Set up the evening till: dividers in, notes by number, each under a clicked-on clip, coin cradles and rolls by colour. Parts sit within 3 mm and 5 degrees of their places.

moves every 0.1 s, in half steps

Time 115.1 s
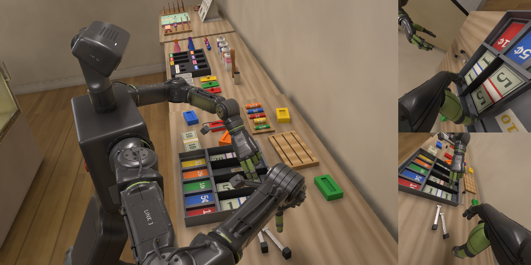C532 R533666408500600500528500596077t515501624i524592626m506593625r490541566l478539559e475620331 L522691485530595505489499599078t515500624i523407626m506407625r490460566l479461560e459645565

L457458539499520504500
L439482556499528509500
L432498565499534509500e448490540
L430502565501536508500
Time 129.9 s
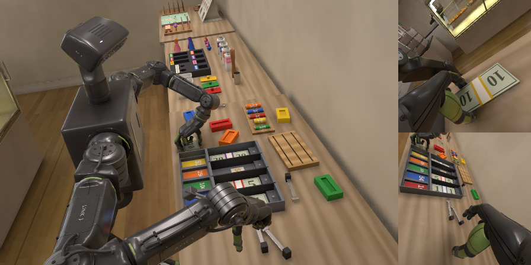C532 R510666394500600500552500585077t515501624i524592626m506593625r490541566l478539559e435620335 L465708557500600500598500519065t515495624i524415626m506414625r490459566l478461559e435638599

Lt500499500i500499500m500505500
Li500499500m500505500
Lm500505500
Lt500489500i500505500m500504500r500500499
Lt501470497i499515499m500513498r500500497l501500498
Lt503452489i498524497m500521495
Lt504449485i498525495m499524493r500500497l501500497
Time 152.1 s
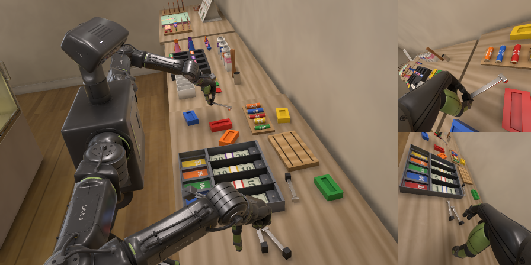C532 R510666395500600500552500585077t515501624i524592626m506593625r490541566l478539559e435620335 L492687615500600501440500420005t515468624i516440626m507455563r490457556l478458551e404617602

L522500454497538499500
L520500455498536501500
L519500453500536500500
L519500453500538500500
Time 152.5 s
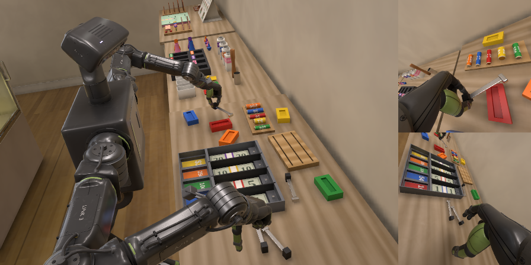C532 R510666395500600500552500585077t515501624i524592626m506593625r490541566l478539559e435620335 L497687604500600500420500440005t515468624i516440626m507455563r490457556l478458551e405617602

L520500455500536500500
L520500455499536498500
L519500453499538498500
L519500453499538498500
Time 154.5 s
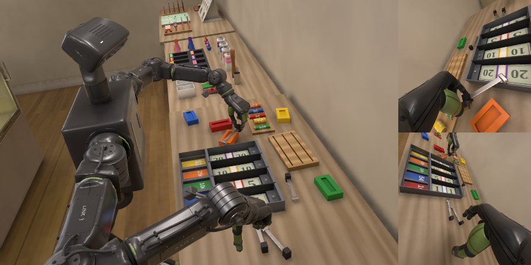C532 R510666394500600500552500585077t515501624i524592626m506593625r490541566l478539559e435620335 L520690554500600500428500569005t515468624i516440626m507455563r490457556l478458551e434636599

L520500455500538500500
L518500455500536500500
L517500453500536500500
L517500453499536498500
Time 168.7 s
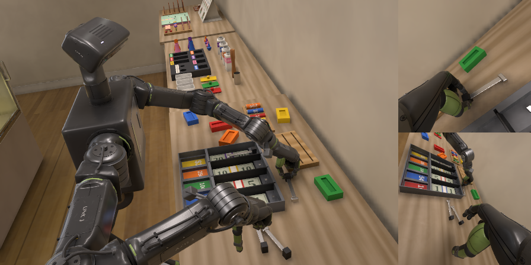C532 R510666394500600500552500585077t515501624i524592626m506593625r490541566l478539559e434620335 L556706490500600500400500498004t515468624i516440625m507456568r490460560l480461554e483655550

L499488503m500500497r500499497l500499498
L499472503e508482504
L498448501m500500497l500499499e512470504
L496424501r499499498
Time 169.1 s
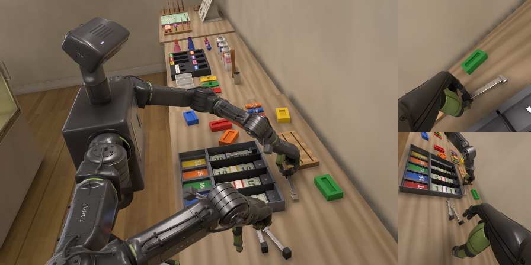C532 R510666394500600500552500585077t515501624i524592626m506593625r490541566l478539559e434620335 L556700490500600500400500498004t515468624i516440625m507456565r491459558l479460552e485652551

L494420506500508500500
L487438511500522500500m500499498r499499499l500499499
L482460515500530500500
L479484518500536500500
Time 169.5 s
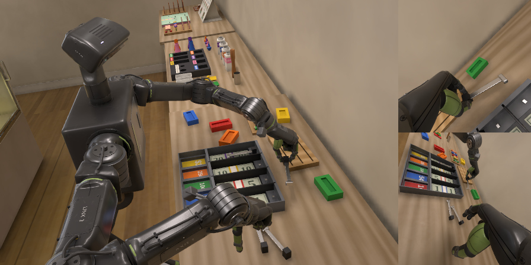C532 R510666394500600500552500585077t515501624i524592626m506593625r490541566l478539559e434620335 L554687491500600500401500511005t515468624i516440625m507455563r490458556l478459551e484646557

L479498518500538500500
L479504518498538501500
L477502519498538501500
L477502519500538500500
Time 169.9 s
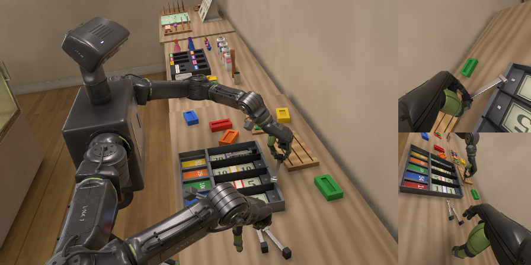C532 R510666394500600500552500585077t515501624i524592626m506593625r490541566l478539559e434620335 L549687495500600500408500539005t515468624i516440625m507455562r490458556l478459551e480646565

L477502519499538498500e483492529
L477502519498540501500
L479502518498538501500
L479502518500538500500
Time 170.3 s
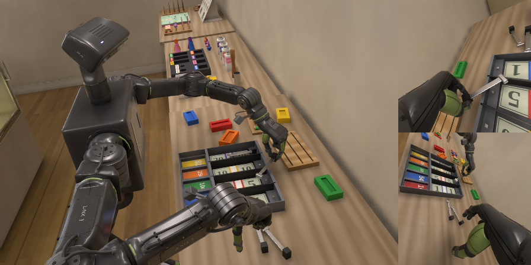C532 R510666394500600500552500585077t515501624i524592626m506593625r490541566l478539559e434620335 L545688498500600500423500564005t515468624i516440625m507455562r490458556l478459551e476645571

L477504519500538500500
L477502519500540500500
L477502519500538500500
L479502518500538500500
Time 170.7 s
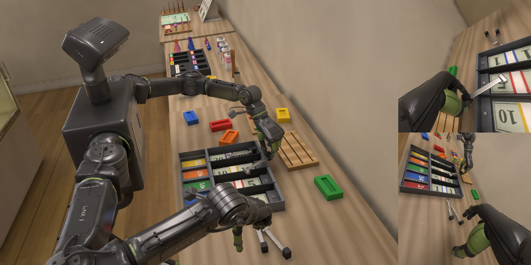C532 R510666394500600500552500585077t515501624i524592626m506593625r490541566l478539559e434620335 L540689502500600500445500583005t515468624i516440625m507455562r490458556l478459551e473645574

L479504518500538500500
L477504519500538500500
L477502519500538500500
L478500516497536499500
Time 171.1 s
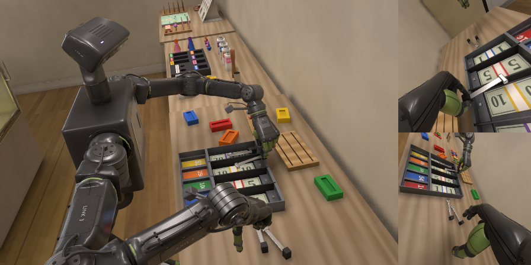C532 R510666394500600500552500585077t515501624i524592626m506593625r490541566l478539559e434620335 L536690506500600500471500596005t515468624i516440625m507455562r490458556l478459551e472646574

L482502515500530500500
L487502511500522500500
L494498506500512500500
L495498504
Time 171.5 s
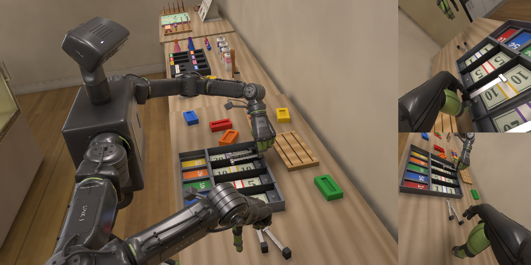C532 R510666394500600500552500585077t515501624i524592626m506593625r490541566l478539559e434620335 L533691508500600500487500599005t515468624i516440625m507455562r490458556l478459551e472647574

L496498501500502500500
hold
hold
hold
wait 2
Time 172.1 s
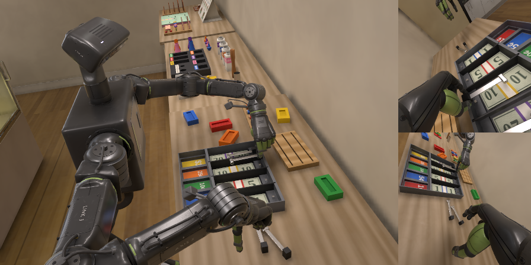C532 R510666394500600500552500585077t515501624i524592626m506593625r490541566l478539559e434620335 L533691508500600500488500599005t515468624i516440625m507455562r490458556l478459551e472647574

L499510503501500502500t504472489i505526489m500500501r500499500
L496524501504500505500t505466484i506532484e504500494
L496534501504498505500t505465484i507533483
L498532501501498504500i507534482
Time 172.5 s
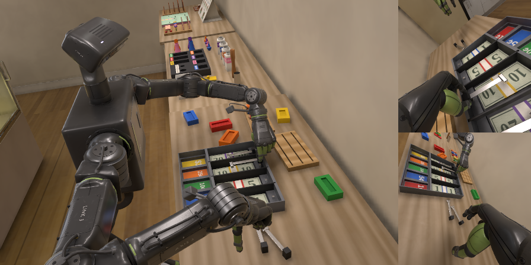C532 R510666394500600500552500585077t515501624i524592626m506593625r490541566l478539559e434620335 L533697508497600502487498599004t515466624i516440625m507455563r490457556l478459551e473647573

L498526501501500504500m500500499
L500514500
L498512501
L498512501
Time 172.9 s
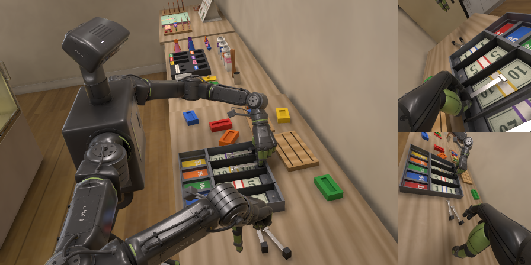C532 R510666394500600500552500585077t515501624i524592626m506593625r490541566l478539559e434620335 L533701508495600502488497599004t515467624i516440625m507455562r490457556l478459551e473649572

L496508501
hold
hold
hold
hold
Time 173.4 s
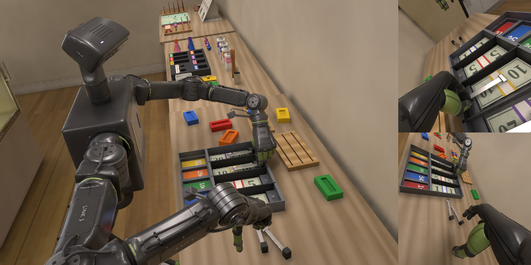C532 R510666394500600500552500585077t515501624i524592626m506593625r490541566l478539559e434620335 L533702508495600502488497599004t515467624i516441625m507455562r490457556l478459551e473650571

L499500503
L499502503500502500500
L498508501
L498516501
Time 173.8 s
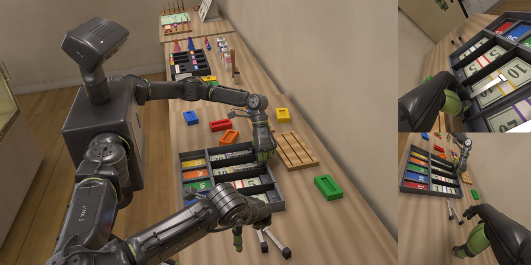C532 R510666394500600500552500585077t515501624i524592626m506593625r490541566l478539559e434620335 L533702508496600502488497599004t515467624i516441625m507455562r490457556l478459551e473650571

L499524503
L497532503
L497538503
L497544503
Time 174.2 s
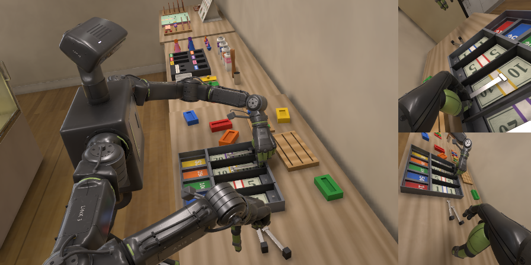C532 R510666394500600500552500585077t515501624i524592626m506593625r490541566l478539559e435620335 L533703508497600502488498599004t516468624i516442625m507455562r490457556l478459551e473651571

L497548503
L497548503
hold
L496544506
L496534508
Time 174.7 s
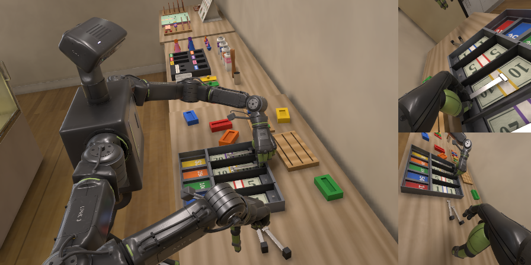C532 R509666394500600500552499585077t515501624i524592626m506593625r490541566l478539559e435620335 L533703507497600502488498599005t516470625i516444624m507455562r490457556l478459551e474651570

L496522506
L496512506
L496504506
L496502506
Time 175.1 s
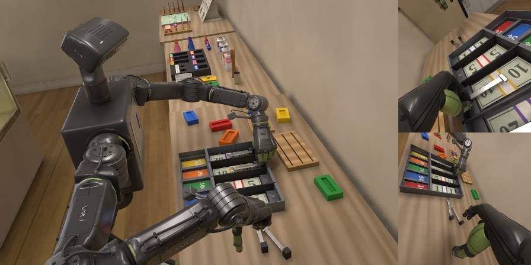C532 R510666394500600500552500585077t515501624i524592626m506593625r490541566l478539559e435620335 L533703507496600502489497599005t516470625i516443624m507455562r490457556l478459551e473651571

hold
hold
L498500505t504466485i506528485r500499499
L498496505t502474490i504522491
L498494505t502480493i503516494
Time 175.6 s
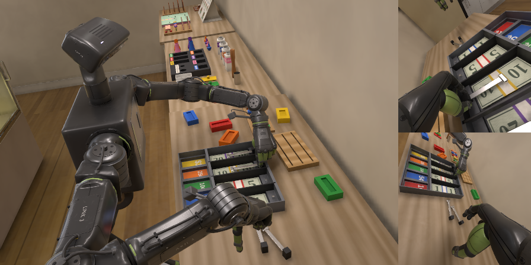C532 R511666394500600500552500585077t515501624i524592626m506593625r490541566l478539559e434620335 L533702507495600502489497599005t515469624i516442625m507455562r490457556l478459551e473651571

L498492505t501484495i502513496
L497490503t501488497i502511497
Lt501490497i501509497
L499492503t501492498i501508497
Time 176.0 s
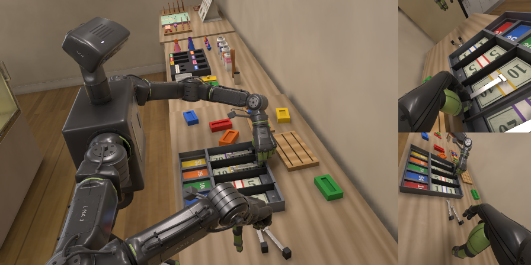C532 R510666394500600500552500585077t515501624i524592626m506593625r490541566l478539559e434620335 L533702508495600503489497599006t515468624i516440625m507455562r490457556l478459551e473650571

Lt501494498i501508497m500500501
Li501507498m500500502r500501501l500500501
Lt500495499r500501502l500500502
Lm500500502
Lt500496499i501507498m500500502r500501502l501501502
Lm500500502
Lm499501502r500501501
Lt500497500i500505499m500500501
Lt500499500i500502500m500500499
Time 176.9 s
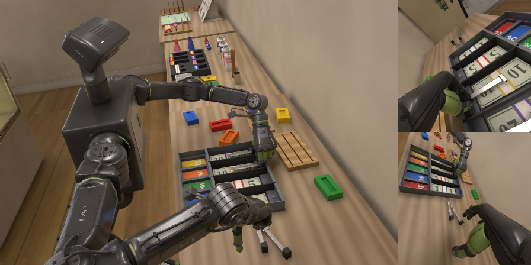C532 R510666394500600500552500585077t515501624i524592626m506593625r490541566l478539559e434620335 L533701508495600503489497599007t515469625i515439626m507456566r490459559l479460553e473650571

Lt500501500i500499500r500499499
Lt500503500i500497500
Lt500505500i500495500
Li500493499m500500502r500500502l500500502
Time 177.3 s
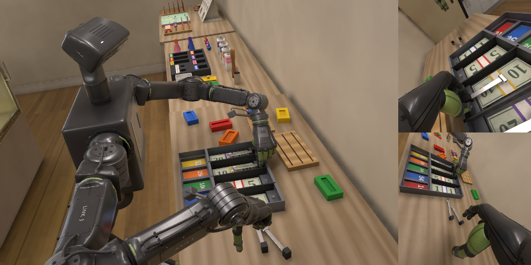C532 R510666394500600500552500585077t515501624i524592626m506593625r490541566l478539559e434620335 L533701508495600503489497599012t515473625i515436626m507456565r490458558l479460553e473650571

Lt500502499i500496499r500500503
Lm500501507r500502506
Ll500500502
Lm499500506
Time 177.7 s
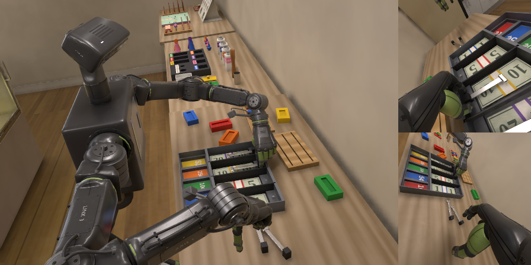C532 R510666394500600500552500585077t515501624i524592626m506593625r490541566l478539559e434620335 L533701508495600503489497599014t515474624i516432625m507457572r490460564l478460556e473650571

Lm499500502r500500502l500500502
Lm500500502l500500502
Lm500500501
hold
Rt500499500i499502500m500494499 Ll500501501
Rt500495500i496507500m499474491
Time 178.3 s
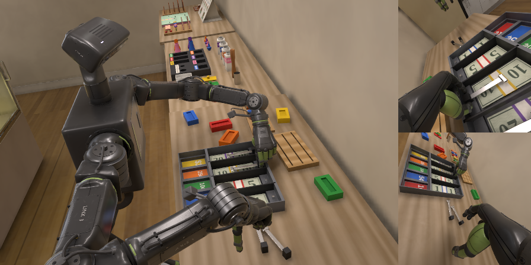C532 R510666394500600500552500585076t515501624i524592626m506592625r490541566l478539559e434620335 L533701508495600503489497599014t515474624i516432625m506457574r490459566l478460558e473650571

Rt500490500i493511499m499460474
Rt500489499i493511498m500460460 Ll501500501
Rt500492499i497506499m500476462
Ri498503499m500491479
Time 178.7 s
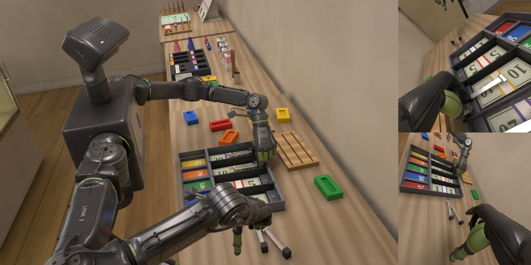C532 R510666394500600500552500585071t515489623i517605624m505545586r490541566l478539559e434620335 L533701508495600503489497599014t515474624i516432625m506457574r490459566l479461560e473650571

Ri498500500m501497492
Rm500500495
Rt500510501i499494501 L498494501
R500502506500504500500t500516501i500489501 L498482501
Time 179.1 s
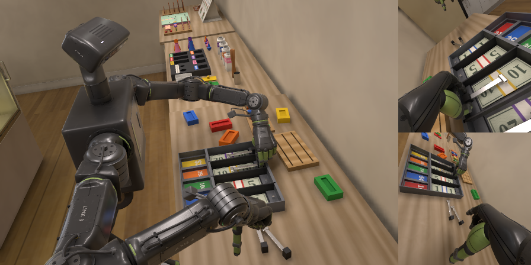C532 R510666394500600500552500585071t515488623i515605624m506543577r490541566l478539559e434620335 L533701508495600503489497599014t515474624i516432625m506457574r490459566l479461560e473650571

R501506510500510500500t500515501i500486501 L498464501
R505512513500514500500t500512500i500487500 L497438503e506466511
R506516517500520500500t500514500i500487500 L494420506
R507520521500524500500t500514500i500487500 L484414521499492498500
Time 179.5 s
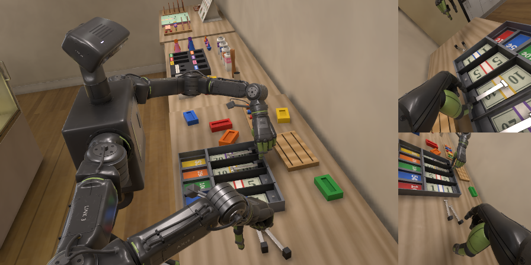C532 R512669397500600500561500579042t515508624i515586625m506544575r490541566l478539559e436620335 L533689508496600503489497599014t515474624i516432625m506457574r490459566l479461560e474644573

R511522524499526498500t500513500i500487500 L468420541499486498500
R511524526499528498500t500510500i500488500 L450442567497478499500
R509524526499528498500t500508500i500490500 L436466582498472501500
R511524526500528500500t501508498i501489498m500500498r500500499l501500499 L430478589500470500500
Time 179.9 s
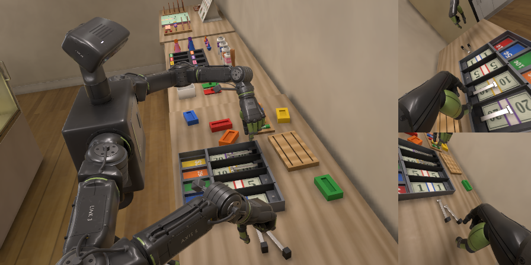C532 R515675401500600500576500565020t515522624i515571625m506544575r490541566l478539559e439621336 L523677520497600501473498596014t515474624i516432625m506457574r490459566l479461560e461639587

R511526526500530500500t500501500i500497500m501500500r500499500l501500500 L428478590499470498500
R513526525500530500500t501510498i501489498m500500499 L432476588499468498500
R513526525500530500500t502524492i503476491m500500497r500500498l500500498 L432478588500468500500
R513526523499530498500t500506499i500495499m499500500r500501500l500499500 L432478588500470500500
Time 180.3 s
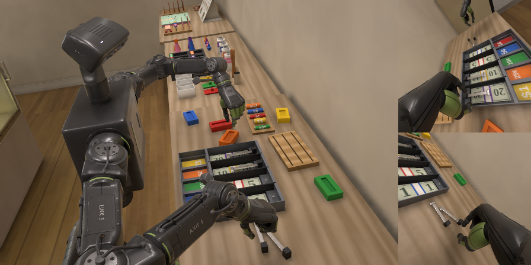C532 R518681407499600500588500547001t516534622i516557622m506544573r490540565l479539559e447624337 L508672540498600501451499587014t515474624i516432625m506457574r490459566l479461560e436632600

R513526523499530498500t499491502i499511503m500500501r500500501l500500501 L432476588499470498500
R513524523500528500500 L434478583499472498500
R512524521500528500500i499510502 L440480577500474500500
R511522519501526497500 L455484559500480500500
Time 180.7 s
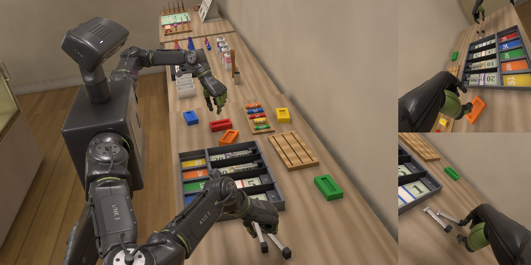C532 R521687412500600500596500527014t515526624i516567625m506544574r490540566l479539560e457628340 L494668557500600500433500575014t515474624i516432625m506457574r490459566l479461560e411621603

R510518516501522497500 L469490537502486499500
R507514513500516500500 L483494519
R505510509500512500500 L495498504500498500500
L500498500
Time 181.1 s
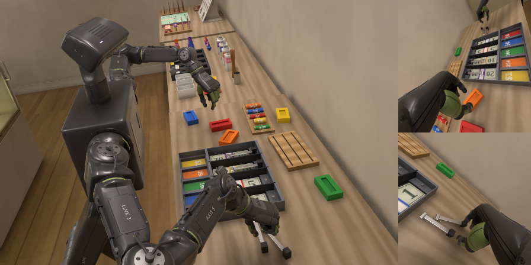C532 R523690415500600500599500514016t515525624i515568625m506544574r490540566l479539560e463631343 L490666563500600500429500570014t515474624i516432625m506457574r490459566l479461560e403617602

hold
hold
hold
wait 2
L499498496
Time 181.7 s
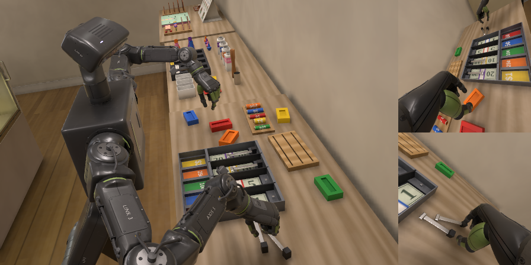C532 R523691415501600500599499513016t515525624i515568625m506544574r490540566l479539560e463631343 L490666563500600500429500570014t515474624i516432625m506457574r490459566l479461560e403617602

hold
hold
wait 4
R498510501
R498524501498502501500
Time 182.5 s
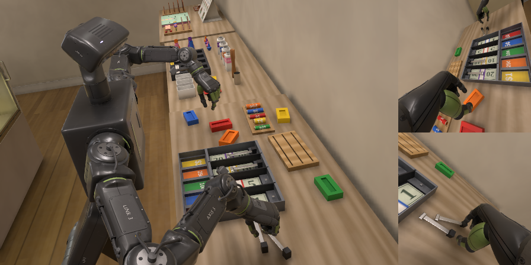C532 R523691415501600500599499513016t515525624i515568625m506544574r490540566l479539560e463632343 L490666562500600500429500570014t515474624i516432625m506457574r490459566l479461560e403617602

R499538503
R499548503e512514509
R498546501e508510506
R498538501
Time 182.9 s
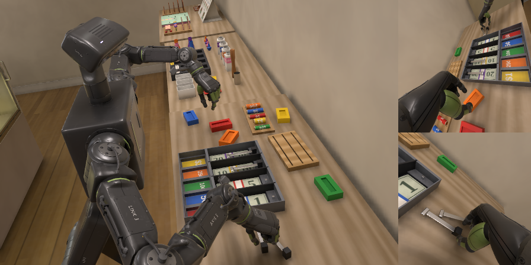C532 R523701416500600499599500512016t515525624i515568625m506544574r490540566l479539560e465634345 L490666562500600500429500570014t515474624i516432625m506457574r490459566l479461560e403617602

R498530501
R497522499
R499510498
hold
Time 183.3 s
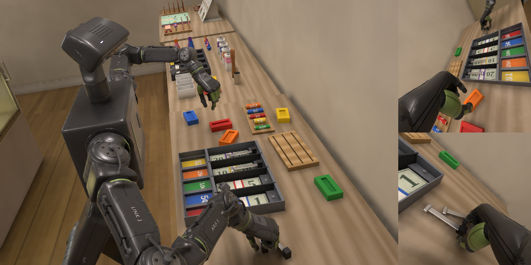C532 R523706416500600500599500512016t515525624i515568625m506544574r490540566l479539560e466636346 L490666562500600500429500570014t515474624i516432625m506457574r490459566l479461560e403617602

hold
Rt500504500i500496500
hold
Rt500504500
Rt500503500i500496500
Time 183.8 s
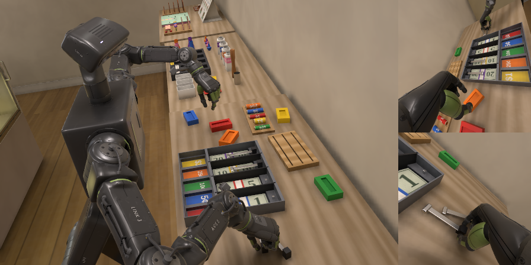C532 R523706416500600500599500512010t515529624i516565625m506544574r490540566l479539560e466636346 L490666562500600500429500570014t515474624i516432625m506457574r490459566l479461560e403617602

Rt500503500i500496500
Rt500503500i500496500
Rt500503500i500496500
Ri500497499
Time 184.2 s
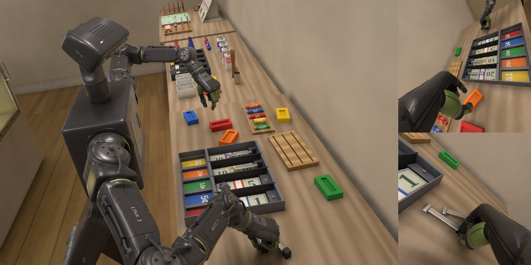C532 R523706416500600500599500512007t515531624i516562626m506544574r490540566l479539560e466636346 L490666562500600500429500570014t515474624i516432625m506457574r490459566l479461560e403617602

Rt500509497i501490497m500500498r500501498l500500498
R497500499501500502500t501516495i502484494m500500497r500500497
Rt502517494i503484494m500500497l501500497
Rt502518494i503483494m500500497r500500497
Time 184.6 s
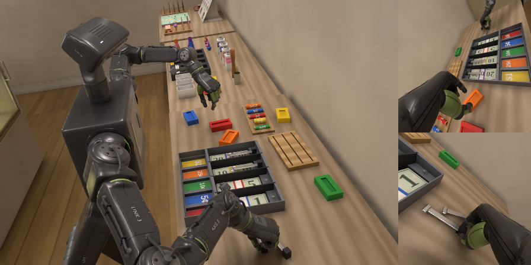C532 R523706416499600500599501512005t515532624i516560625m506544571r490540563l479539557e466636345 L490666562500600500429500570014t515474624i516432625m506457574r490459566l479461560e403617602

Rm500500497r500500497l501501497
Rm500500497r500500497
Rm500500497r500500497l500500498
R498496501m500500497r500500497l500500498
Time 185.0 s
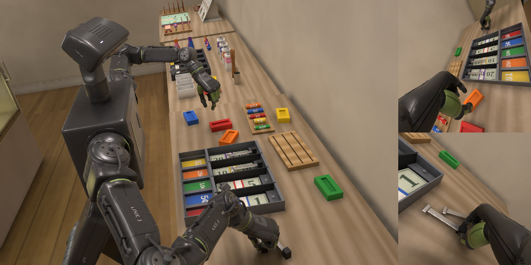C532 R523706416499600500599501512005t515533624i516560625m506544568r490540560l479540555e466636345 L490666562500600500429500570014t515474624i516432625m506457574r490459566l479461560e403617602

R498482501
R500464500m500500497r500501498l500501498
R500438500
R499422503500498500500
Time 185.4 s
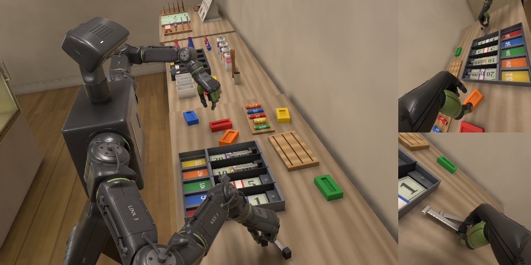C532 R523697416499600500599501512005t515533624i516560625m506544564r490541558l479541552e465634345 L490666562500600500429500570014t515474624i516432625m506457574r490459566l479461560e403617602

R502428518500488500500m500501498r499501499l500501499
R505444538500476500500
R508470552500468500500
R509494556500464500500r500501499
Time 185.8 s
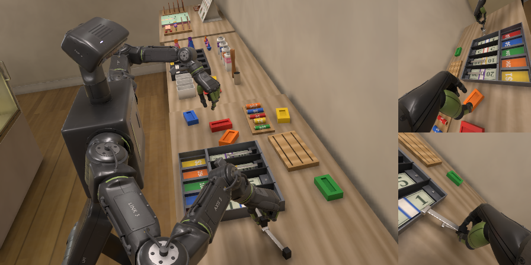C532 R524687425500600499595501531005t515533624i516560625m506545563r490542557l478542552e469631346 L490666562500600500429500570014t515474624i516432625m506457574r490459566l479461560e403617602

R510504558500462500500e535504519
R509504556502462499500e537498525
R509502556502462499500e537500527
R508502557500462500500
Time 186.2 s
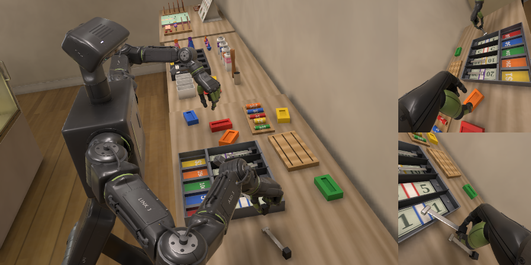C532 R526689438500600499582501557005t515533624i516560625m506545563r490542556l478542551e477632352 L490666562500600500429500570014t515474624i516432625m506457574r490459566l479461560e403617602

R508502559500462500500
R508502557502464499500
R509502556502464499500
R509502556500464500500
